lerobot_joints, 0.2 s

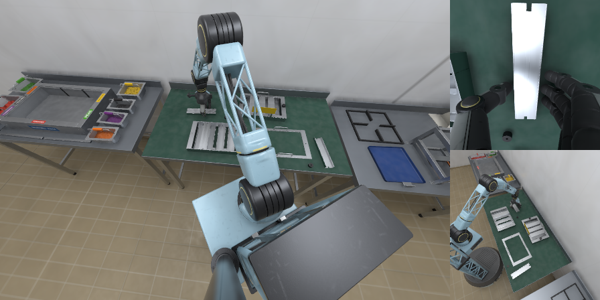R joints 6 51 2 88 -3 41 27, 810 -58 25, 0 0 -100, 87 -50 0, 57, tips 0 -38 176, 30 47 179, 0 43 179, -30 48 179. Torso joints 552. Base. Camera 1 173 837, 46 -23 -86, -44 -90 0
{"j1.pos": 6.2, "j2.pos": 51.3, "j3.pos": 2.5, "j4.pos": 87.6, "j5.pos": -2.6, "j6.pos": 41.2, "j7.pos": 27.1, "grip.pos": 38, "thumb_x.pos": 0.0, "thumb_y.pos": -38.0, "thumb_z.pos": 175.5, "index_x.pos": 30.3, "index_y.pos": 46.8, "index_z.pos": 178.5, "middle_x.pos": 0.0, "middle_y.pos": 42.6, "middle_z.pos": 178.6, "ring_x.pos": -30.3, "ring_y.pos": 48.3, "ring_z.pos": 178.6, "t1.pos": 551.6, "forward.pos": 0.0, "left.pos": 0.0, "turn_left.pos": 0.0}

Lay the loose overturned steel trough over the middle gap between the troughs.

{"j1.pos": 6.1, "j2.pos": 51.2, "j3.pos": 2.5, "j4.pos": 87.5, "j5.pos": -2.6, "j6.pos": 41.4, "j7.pos": 27.2, "grip.pos": 39, "thumb_x.pos": 0.0, "thumb_y.pos": -41.5, "thumb_z.pos": 175.5, "index_x.pos": 30.3, "index_y.pos": 43.3, "index_z.pos": 178.5, "middle_x.pos": 0.0, "middle_y.pos": 42.1, "middle_z.pos": 178.1, "ring_x.pos": -30.3, "ring_y.pos": 46.8, "ring_z.pos": 178.6, "t1.pos": 551.6, "forward.pos": 0.0, "left.pos": 0.0, "turn_left.pos": 0.0}
